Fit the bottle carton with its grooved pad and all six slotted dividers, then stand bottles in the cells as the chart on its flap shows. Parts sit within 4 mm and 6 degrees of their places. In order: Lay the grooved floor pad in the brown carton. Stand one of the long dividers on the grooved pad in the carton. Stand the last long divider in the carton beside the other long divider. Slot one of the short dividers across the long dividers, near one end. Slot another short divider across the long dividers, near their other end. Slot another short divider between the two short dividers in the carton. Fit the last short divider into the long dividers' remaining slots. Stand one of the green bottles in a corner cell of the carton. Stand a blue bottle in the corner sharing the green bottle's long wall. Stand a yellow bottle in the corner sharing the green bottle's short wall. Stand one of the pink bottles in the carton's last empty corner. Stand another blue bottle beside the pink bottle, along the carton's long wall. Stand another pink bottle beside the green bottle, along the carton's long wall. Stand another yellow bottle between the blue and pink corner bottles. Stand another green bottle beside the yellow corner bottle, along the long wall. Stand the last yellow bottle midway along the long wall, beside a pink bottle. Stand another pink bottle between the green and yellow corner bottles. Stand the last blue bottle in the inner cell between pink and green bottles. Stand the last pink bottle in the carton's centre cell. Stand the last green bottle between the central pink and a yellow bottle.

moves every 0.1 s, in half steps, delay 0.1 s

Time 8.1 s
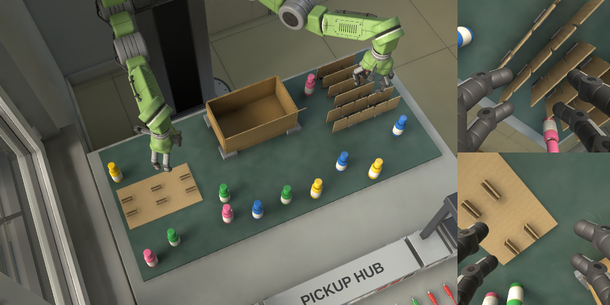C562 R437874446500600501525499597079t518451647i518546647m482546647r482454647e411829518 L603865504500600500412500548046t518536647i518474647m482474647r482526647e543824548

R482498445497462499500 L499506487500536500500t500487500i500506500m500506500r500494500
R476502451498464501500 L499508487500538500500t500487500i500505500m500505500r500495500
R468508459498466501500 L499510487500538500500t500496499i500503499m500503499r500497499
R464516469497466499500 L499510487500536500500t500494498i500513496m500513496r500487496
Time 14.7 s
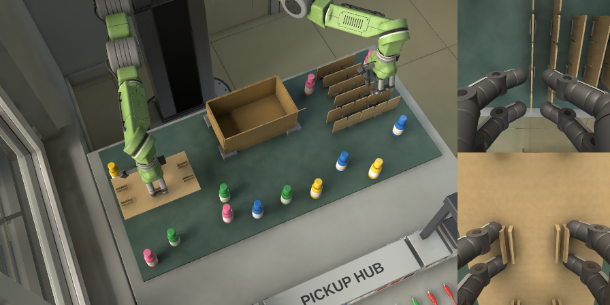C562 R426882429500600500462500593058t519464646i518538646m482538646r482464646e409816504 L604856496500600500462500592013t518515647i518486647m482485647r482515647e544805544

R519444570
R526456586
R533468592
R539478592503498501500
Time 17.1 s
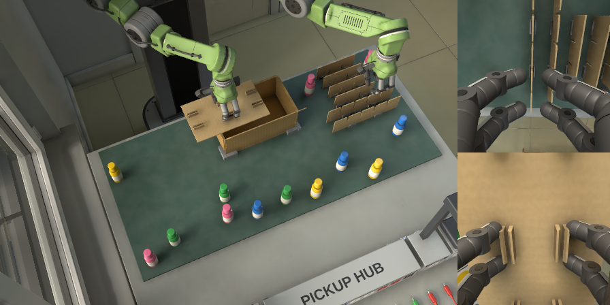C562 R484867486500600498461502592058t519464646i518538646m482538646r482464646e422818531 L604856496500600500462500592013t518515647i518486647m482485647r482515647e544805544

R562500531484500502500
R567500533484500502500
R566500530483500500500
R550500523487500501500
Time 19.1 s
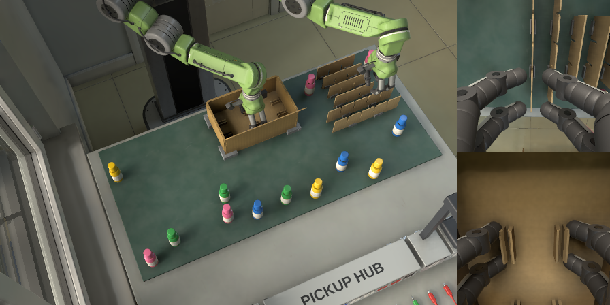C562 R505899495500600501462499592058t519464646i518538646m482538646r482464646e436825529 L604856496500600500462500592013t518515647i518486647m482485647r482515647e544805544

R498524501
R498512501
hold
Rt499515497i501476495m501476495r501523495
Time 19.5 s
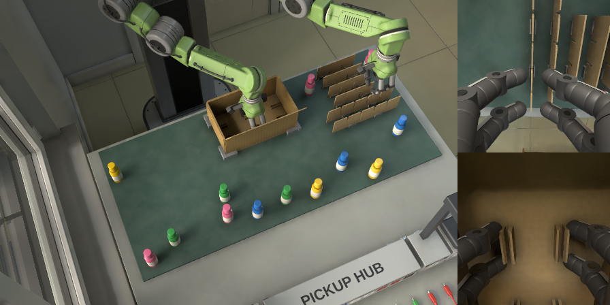C562 R505903495501600501462500592058t519464646i518538646m482538646r482464646e437827529 L604856496500600500462500592013t518515647i518486647m482485647r482515647e544805544

Ri501476495m501476495r501523495
Rt500511498i501482497m501481497r501517497
Rt500504499i500494499m500494499r500506499
R496498501t501500500i500501500m500501500r500499500
R496496501t500499500i500501500m500501500r500499500
Rt500498500i500502500m500501500r500499500
R498496501t500498500i500502500m500502500r500498500
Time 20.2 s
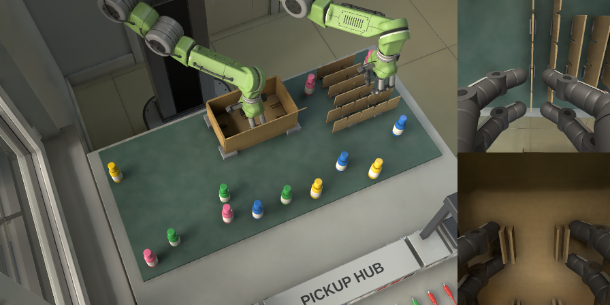C562 R505903495501600501462500592062t519462646i518540646m482540646r482462646e436827529 L604856496500600500462500592013t518515647i518486647m482485647r482515647e544805544

Rt500494500i500505500m500505500r500494500
Rt500492500i500508500m500509500r500491500
Ri500506500m500506500
hold
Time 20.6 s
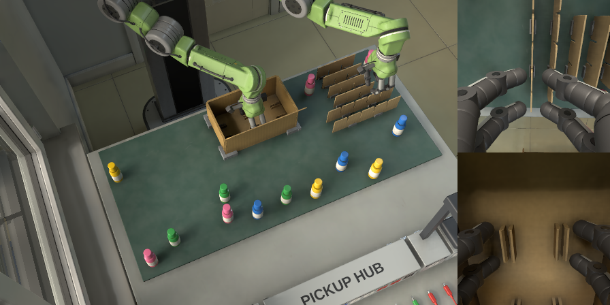C562 R505903495501600501462500592075t519455646i518546646m482546646r482455646e437827529 L604856496500600500462500592013t518515647i518486647m482485647r482515647e544805544

R498496501t500504500i500496500m500496500r500504500 L496500501
R498482501t500510500i500490500m500490500r500511500 L496510500
R496464501t500513500i500487500m500488500r500513500 L497522497
R496436501t500512500i500488500m500488500r500512500 L497536499
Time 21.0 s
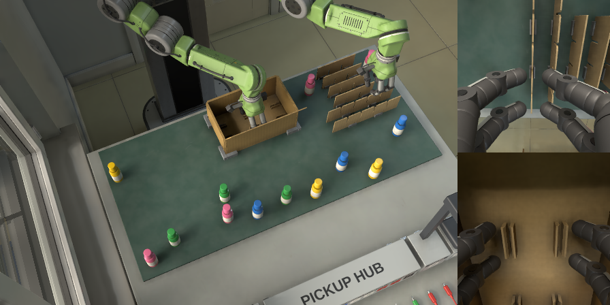C562 R505900495501600501461500592065t519460646i518541646m482541646r482460646e436826529 L604858496500600500462500592013t518515647i518486647m482485647r482515647e544805544

R498414501t500511500i500488500m500488500r500512500 L499550503
R498408501t500510500i500489500m500488500r500511500 L498572505
R498416501501502502500t500503499i500495499m500495499r500505499 L497582503
R496432500501504502500t500511497i500484496m500484496r500516496 L498576501
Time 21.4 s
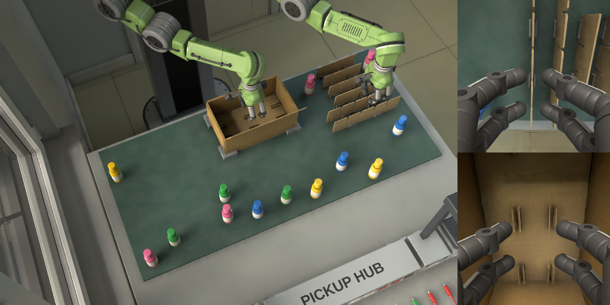C562 R505883495501600500462500592037t519474646i518527646m482527646r482474646e435823530 L604872496499600501462499592013t518515647i518485647m482485647r482515647e544809544

R490448496501508502500t500502500i500497500m500497500r500502500 L498562501
R467464483501516502500t500505500i500493499m500492499r500507499e485486495 L496540501
R442470469500524500500t500512497i500483495m500483495r500517495e471492497 L496522501
R422476460500530500500t500498501i500503501m500503501r500496501e460496497 L496508501e503496497
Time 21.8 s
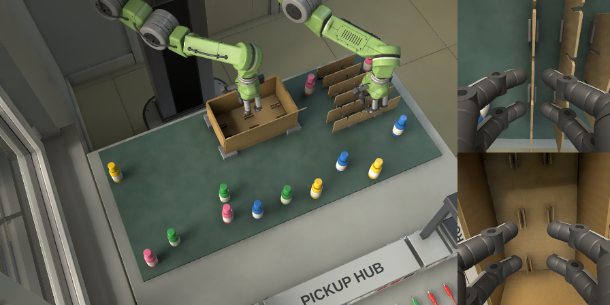C562 R501872492501600501471500596023t519480645i518519645m482519645r482482645e434819529 L605884496499600500462499592013t518515647i518485647m482485647r482515647e544810544

R412482453500534500500i500508503r500491503 Le500506500
R412486447501534502500
R415490444501534502500
R418494440499536503500
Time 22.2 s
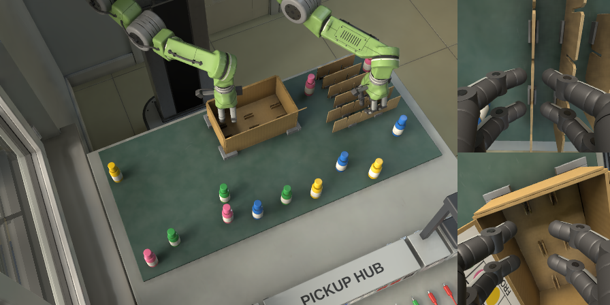C562 R483869481501600501495499600029t519477646i518522646m482522646r482477646e424820529 L604885496500600500462500592013t518515647i518485647m482485647r482515647e544811544

R419498438499536503500
R420502435501534502500
R423506432500534500500
R424506429498534501500
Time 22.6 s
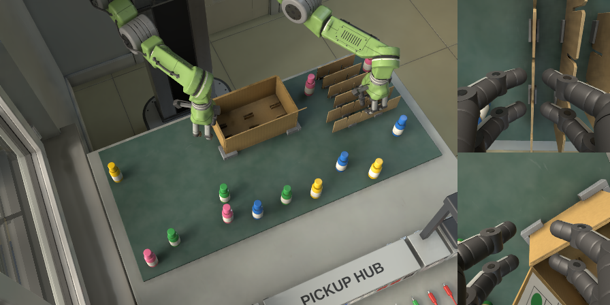C562 R466869466501600501522499598031t519477646i518523647m482523646r482476647e418820526 L605885496500600500462500592013t518515647i518485647m482485647r482515647e544811544

R424506429499534503500
R428506428499536503500
R430506427498534501500
R431504426498534501500
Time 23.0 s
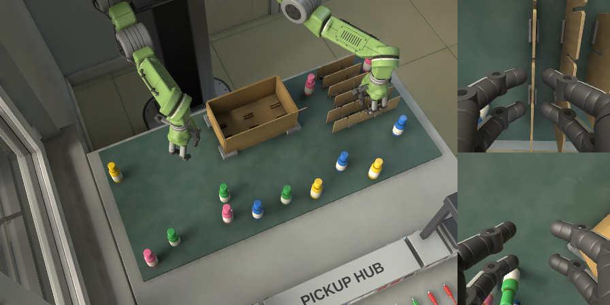C562 R450870450500600501547499588031t519477646i518523647m482523646r482476647e416820519 L604885496500600500462500592013t518515647i518485647m482485647r482515647e544811544

R431502426498534501500
R433502424498534501500
R436504427498532501500e489480442
R445502438498528501500
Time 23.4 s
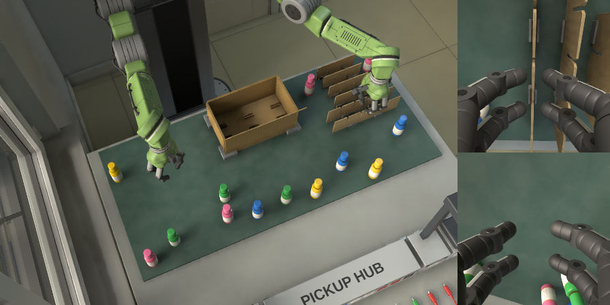C562 R436872432500600501568499573031t519477646i518523647m482523646r482476647e413819507 L604885496500600500462500592013t518515647i518485647m482485647r482515647e544811544

R456500451498522501500
R469500467498516501500
R482500481498510501500
R491498493
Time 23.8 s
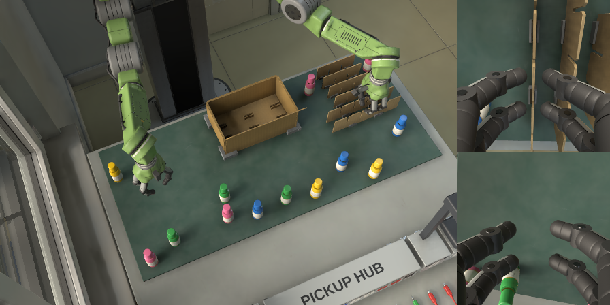C562 R428872422500600501579499562031t519477646i518523647m482523646r482476647e411815498 L604885496500600500462500592013t518515647i518485647m482485647r482515647e544811544

hold
hold
hold
L496510501
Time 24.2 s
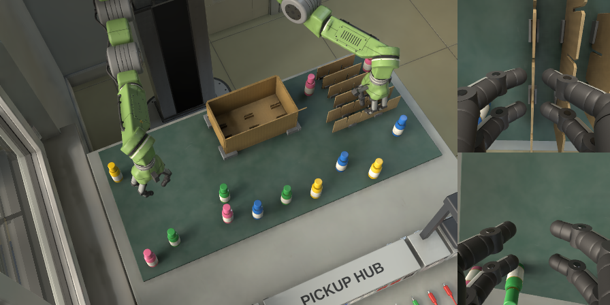C562 R427872421500600500579500561031t519477646i518523647m482523646r482476647e411815497 L604885496500600500462500592013t518515647i518485647m482485647r482515647e544811544

L496522501
L498532501
L497536503
L497528503
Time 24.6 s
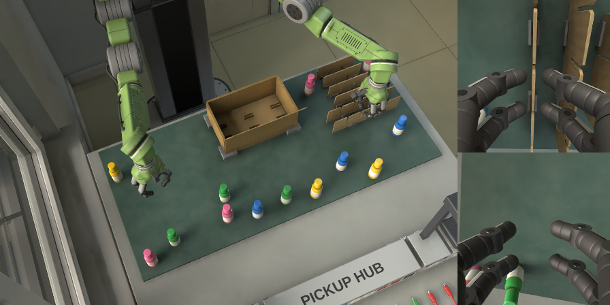C562 R427872421500600500579500561031t519477646i518523647m482523646r482476647e411815497 L604891496500600500462499592013t518515647i518485647m482485647r482515647e545810543

L497518503
hold
L496498501
hold
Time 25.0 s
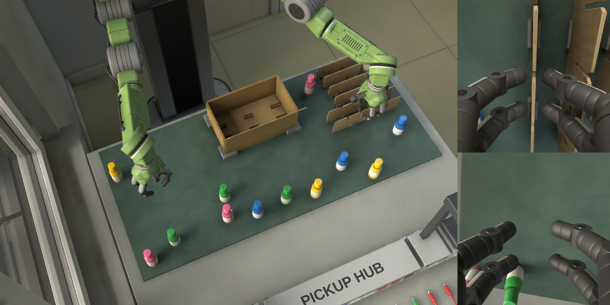C562 R427872421500600500579500561031t519477646i518523647m482523646r482476647e411815497 L604894496500600500462500592013t518515647i518485647m482485647r482515647e547808542

hold
L497498503t500497500i500503500m500503500r500497500
Lt500495500i500505500m500505500r500495500
L497498503t500495500i500505500m500505500r500495500
Lt500495500i500505500m500505500r500495500
Lt500495500i500505500m500505500r500495500
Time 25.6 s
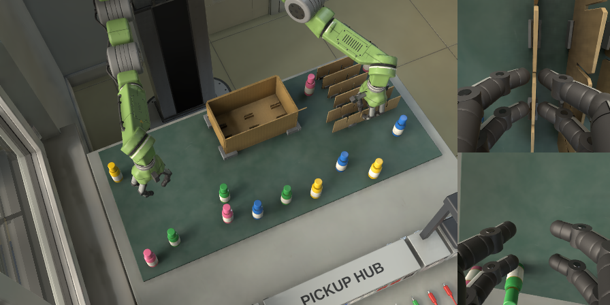C562 R427872421500600500579500561031t519477646i518523647m482523646r482476647e411815497 L604895496500600500462500592005t518510647i518489647m482489647r482511647e547808542

Lt500495500i500505500m500505500r500495500
Lt500495498i500508497m500507497r500493497
Lt500487492i500521488m500520489r500481489
Lt500479486i500532479m500531479r500470480
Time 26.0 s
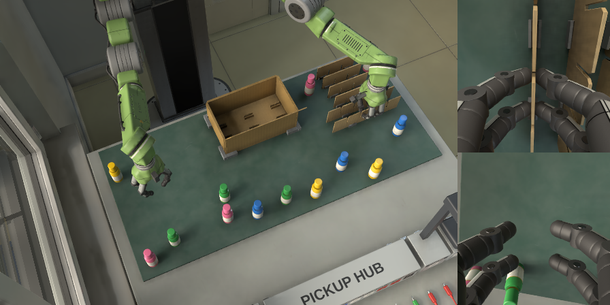C562 R427872422500600500579500561031t519477646i518523647m482523646r482476647e411815497 L604894496500600500462500592000t518507647i518492648m482492647r482508647e547808542

Lt500477485i500533477m500532478r500468478
Lt500478486i500532478r500469479
Lt500478487i500532479
Lr500469480
L497498503
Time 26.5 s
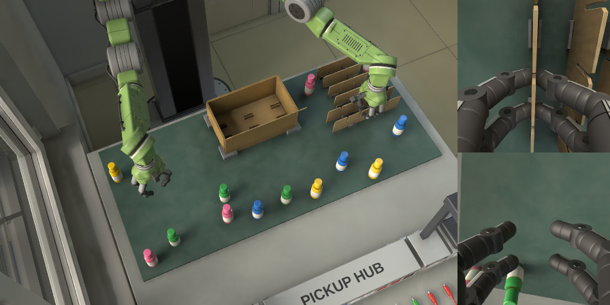C562 R427872421500600500579500561031t519477646i518523647m482523646r482476647e411815497 L604895496500600500462500592000t518506646i518494646m482494646r482506646e547808542

hold
hold
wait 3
L494494502
hold
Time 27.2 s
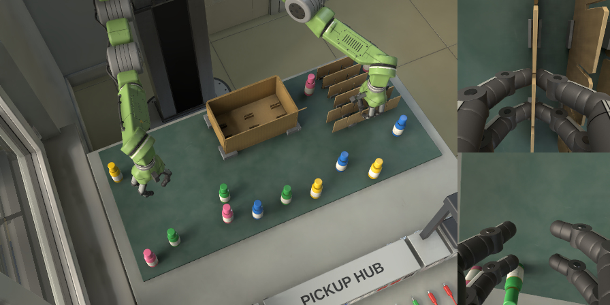C562 R427872421500600500579500561031t519477646i518523647m482523646r482476647e411815497 L605895496500600500462500592000t518506646i518494646m482494646r482506646e547807542

L495496504
hold
hold
L497486503
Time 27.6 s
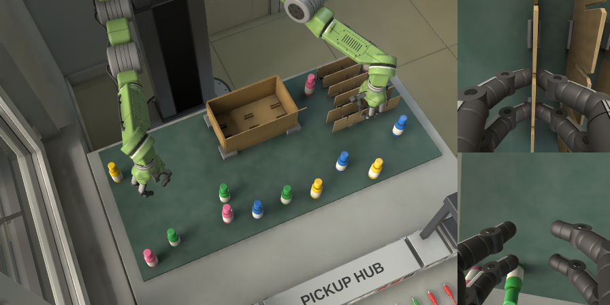C562 R427872421500600500579500561031t519477646i518523647m482523646r482476647e411815497 L604894496500600500462500592000t518506646i518494646m482494646r482506646e546808542

L497472503
L497446503
L493426503
L487416505
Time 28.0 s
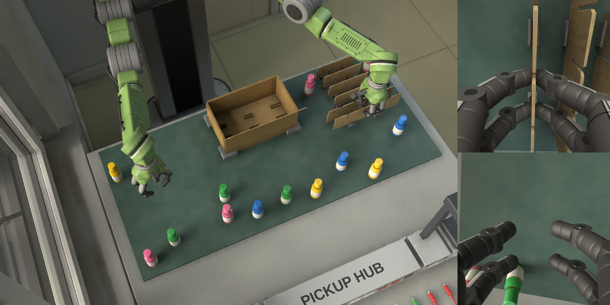C562 R428872421500600500579500561031t519477646i518523647m482523646r482476647e411815497 L604889496500600500462500592000t518506646i518494646m482494646r482506646e545811543

L477416507500502500500
L453422512
L426432519
L410442523503502501500
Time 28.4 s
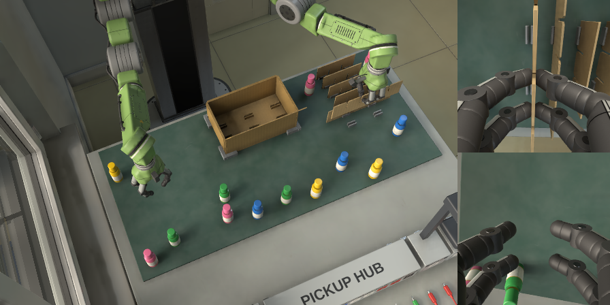C562 R428872421500600500579500561031t519477646i518523647m482523646r482476647e411815497 L599871497501600499462501593000t518506646i518494646m482494646r482506646e539815547

L404450524503504501500
L401458521501504502500
L396464516501504502500
L393472508503506503500
